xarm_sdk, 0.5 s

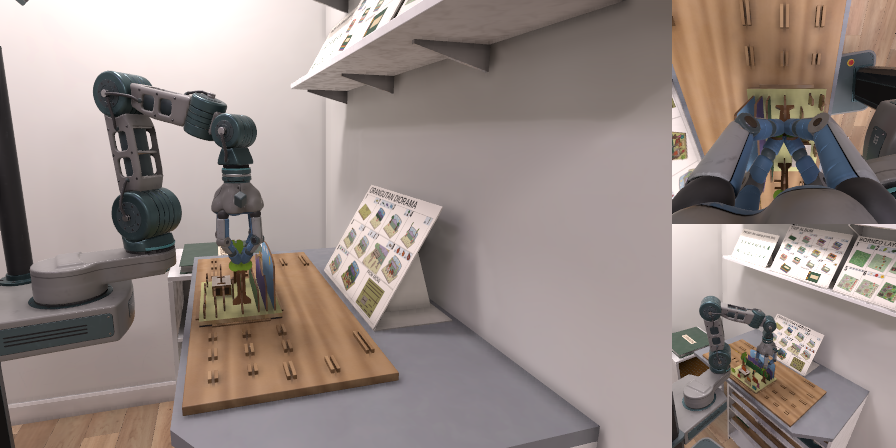R 395 -153 157, 0 -1 -100, -58 81 -1, 5, tips 0 -11 157, 11 0 157, 0 13 156, -13 0 157. Base. Camera 200 -1030 410, 42 88 -20, 90 -43 1
arm.set_servo_cartesian([395.4, -152.5, 156.8, -179.4, -0.1, -144.5])
arm.set_gripper_position(26)
arm.move_thumb(0.0, -10.8, 156.5)
arm.move_index(11.2, 0.0, 156.6)
arm.move_middle(0.0, 13.1, 155.9)
arm.move_ring(-13.2, 0.0, 156.7)
base.move(0.0, 0.0, 0.0)

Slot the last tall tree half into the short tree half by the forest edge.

arm.set_servo_cartesian([395.4, -152.3, 143.7, -179.4, -0.1, -144.5])
arm.set_gripper_position(0)
arm.move_thumb(1.0, 4.2, 147.6)
arm.move_index(-8.9, 1.0, 144.6)
arm.move_middle(4.0, -7.9, 142.9)
arm.move_ring(7.9, 1.0, 143.7)
